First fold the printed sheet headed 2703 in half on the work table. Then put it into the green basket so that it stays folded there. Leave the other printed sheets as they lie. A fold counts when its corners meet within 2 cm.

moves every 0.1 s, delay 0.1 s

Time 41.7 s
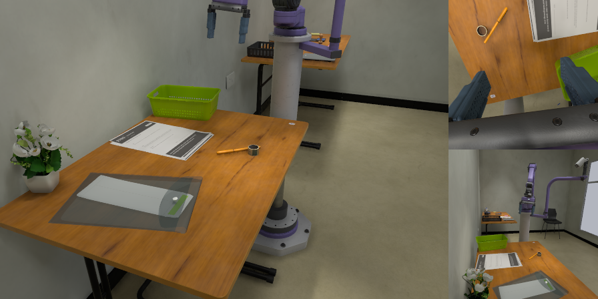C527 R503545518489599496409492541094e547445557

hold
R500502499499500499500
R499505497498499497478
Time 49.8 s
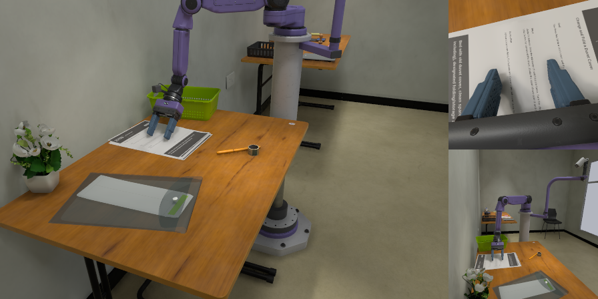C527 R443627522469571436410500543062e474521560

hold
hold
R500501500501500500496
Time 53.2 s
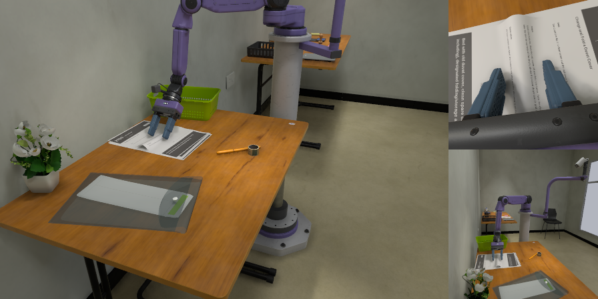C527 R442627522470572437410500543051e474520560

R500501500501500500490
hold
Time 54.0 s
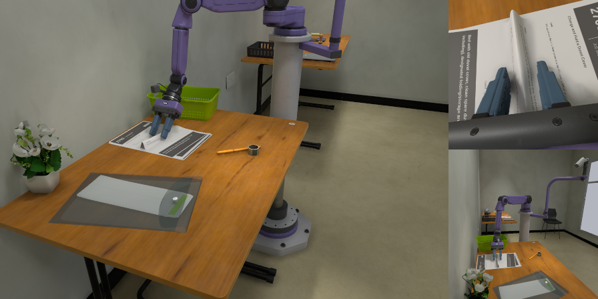C527 R442627522471573438410500543037e474520559

R500501500500500500524
hold
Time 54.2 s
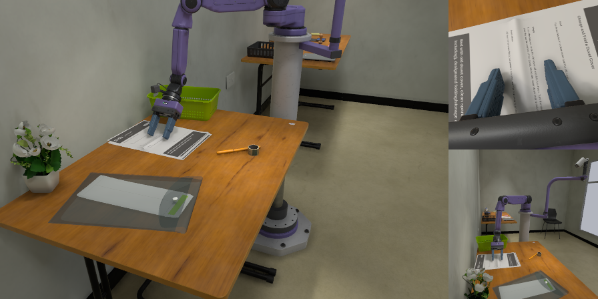C527 R442627522471573438410500543061e474520559

R500501500501500500500
R500499500
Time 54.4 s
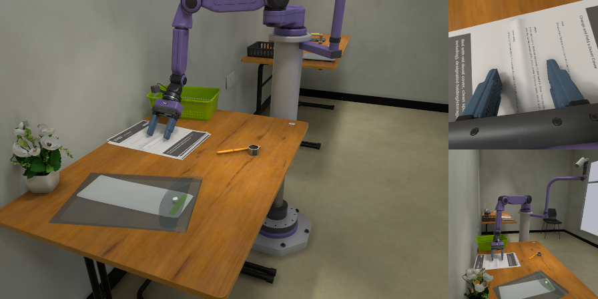C527 R442627522471573438410500543061e474520559

R500497500500500499511
R499497500
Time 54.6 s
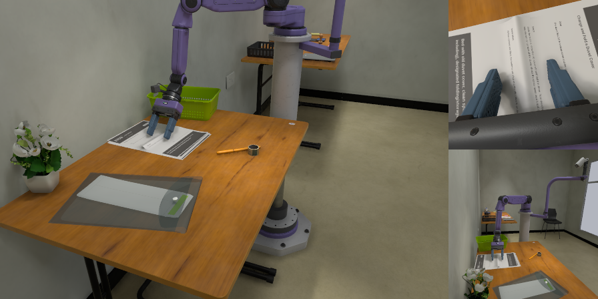C527 R443627522471573439410500543072e474520559

R499498500
R500499500
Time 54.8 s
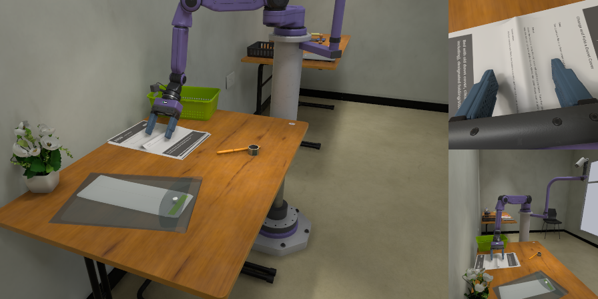C527 R442627522471573439410501543072e474519559

R500499500
hold
hold
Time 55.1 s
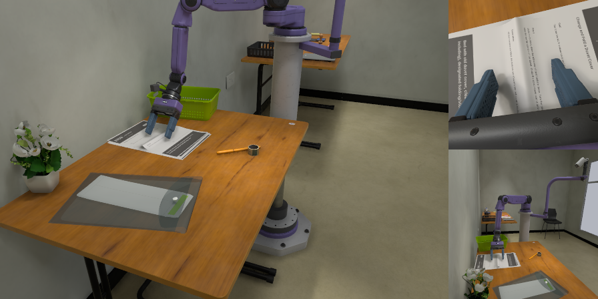C527 R442626522471573438410501543072e474519559

R495501503
R491502505
R494503503
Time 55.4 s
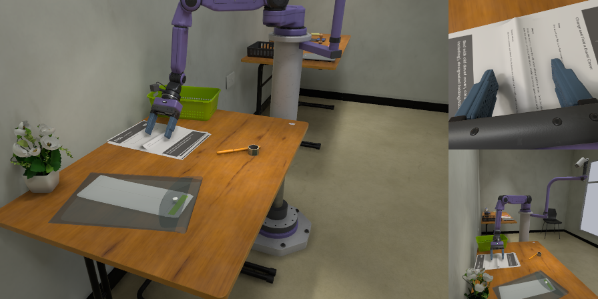C527 R441626522471573438410501543072e473519559

R498503500
R500502500
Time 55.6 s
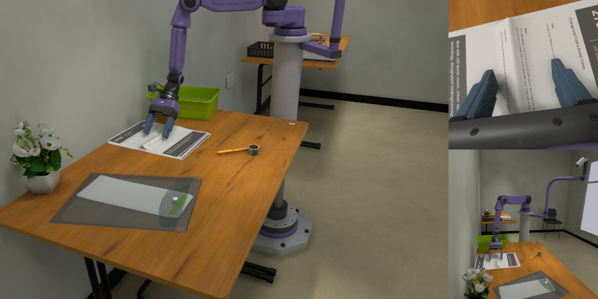C527 R440627523471573438410501543072e473520560

R500501500501500500493
hold
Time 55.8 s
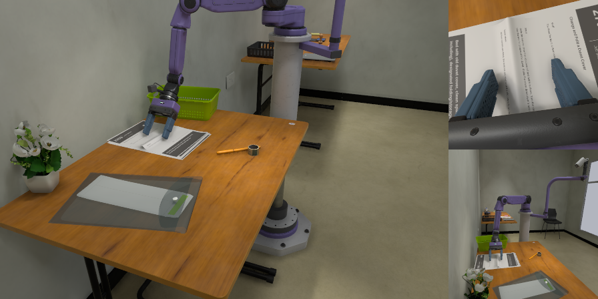C527 R440627523471573438410501543072e473520560

R500501500501500500490
hold
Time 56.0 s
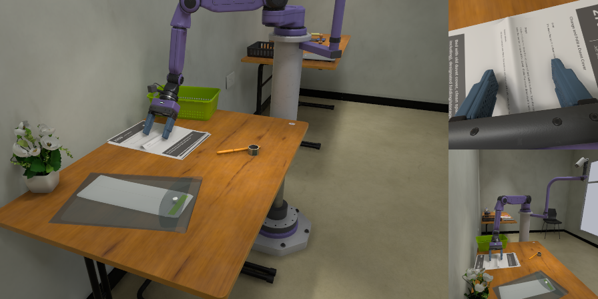C527 R440627523471574439410500543072e473520560

R501501500500500500490
R501501500500500499490
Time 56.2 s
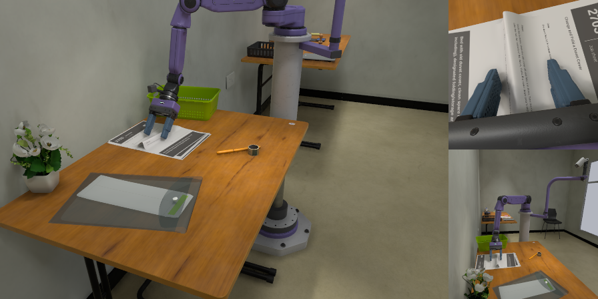C527 R440627523471574439410500543062e473520560

R500501500500500499496
R500501500501500500500
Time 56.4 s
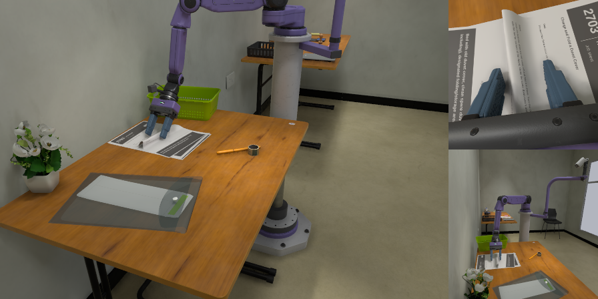C527 R440627523471574439410500543052e473520560

hold
hold
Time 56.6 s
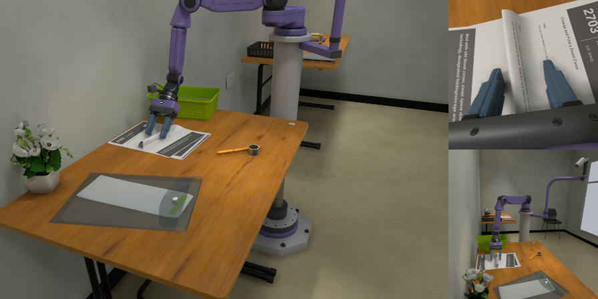C527 R440627523471574440410500543052e473520560

hold
hold
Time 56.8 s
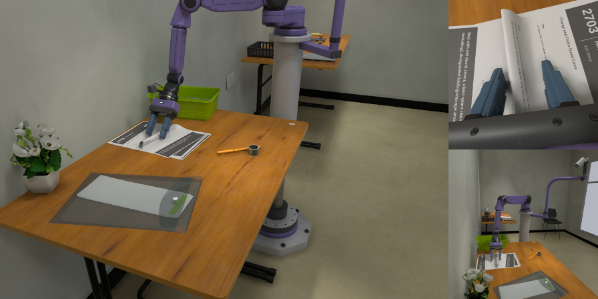C527 R440627523471574440410500543049e473520560

hold
R500501500500500500490
R500501500500500500490
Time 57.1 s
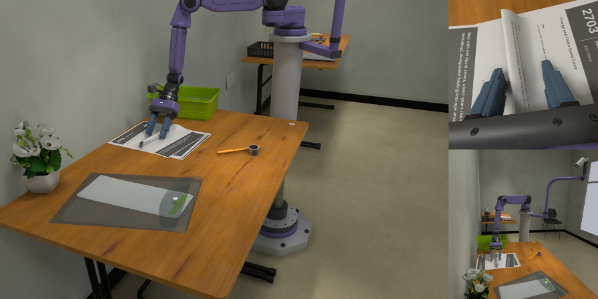C527 R440627523471574440410500543049e473520560

R500501500500500499492
R500501500501500499490
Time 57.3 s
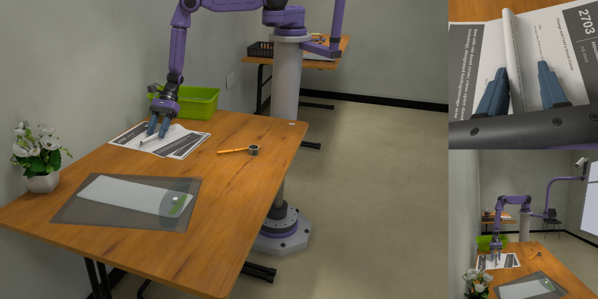C527 R440627523471574440410500543039e473520560

R500501500501500500490
R501501500500500500490
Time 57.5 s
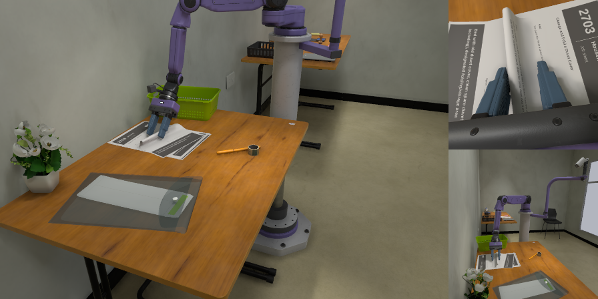C527 R440627523472575440410500543029e473519560

R501501500500500500490
R500501500501500500490
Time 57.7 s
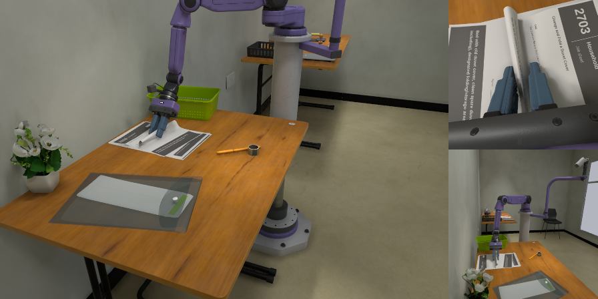C527 R440627523472575440410500543020e473519560

hold
R500501500500500499495
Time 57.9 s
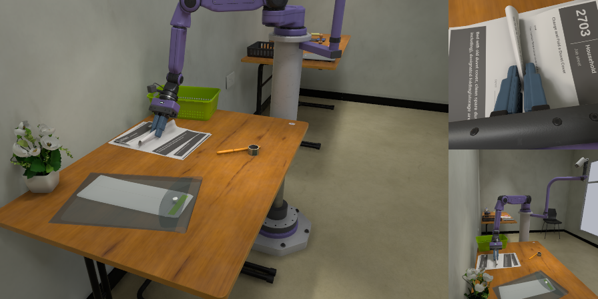C527 R440627523471575441410500543010e473519559

R500501500500500499495
hold
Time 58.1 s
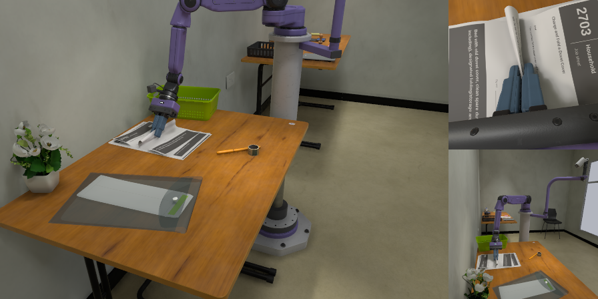C527 R440627523472575441410500543006e473519559

R500501500501500500500
hold
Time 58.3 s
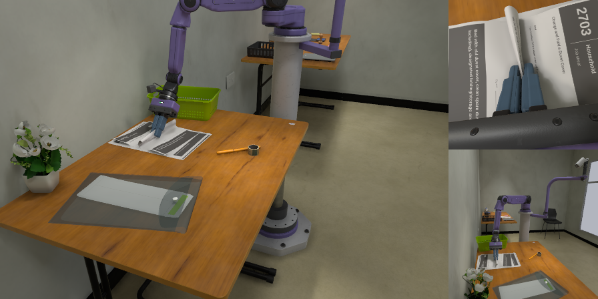C527 R440627523472575441410500543006e473519559

hold
hold
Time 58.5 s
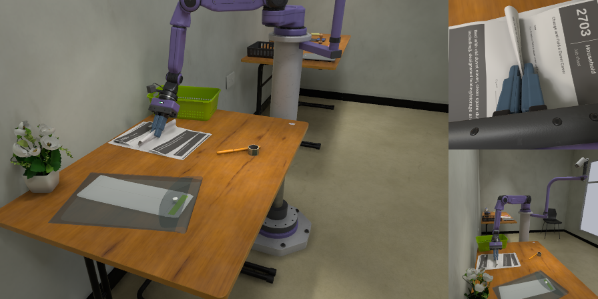C527 R440628523472576441410500543006e473519559

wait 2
R501494500
R501484500
